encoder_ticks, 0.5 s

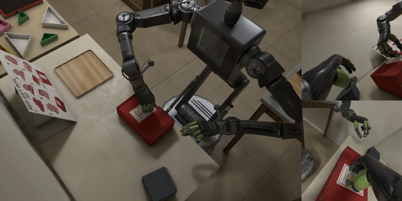R joints 75 36 -79 99 97 -61 -33, 448 -38 100, 1 0 -100, 1 100 0, 30, tips 16 24 124, 21 69 125, 4 70 125, -12 70 122, -28 72 109. L joints 12 77 -54 131 101 41 -48, 425 199 141, 78 -37 -50, -45 23 -87, 15, tips 15 -32 124, 24 -62 126, 6 -62 125, -10 -40 66, -22 -39 60. Torso joints 414. Base. Camera 881 418 1171, -37 -37 -85, -76 65 5
2901,2460,1146,3173,3150,1358,1677,30,16,24,124,21,69,125,4,70,125,-12,70,122,-28,72,109,2180,2921,1429,3541,3196,2510,1504,15,15,-32,124,24,-62,126,6,-62,125,-10,-40,66,-22,-39,60,414,0,0,2048

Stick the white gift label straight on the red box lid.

2876,2470,1136,3197,3125,1380,1687,30,15,24,124,21,69,126,4,70,125,-12,70,122,-28,72,109,2181,2919,1429,3538,3197,2510,1504,15,16,-31,124,24,-62,126,6,-62,125,-10,-40,65,-21,-39,60,414,0,0,2048
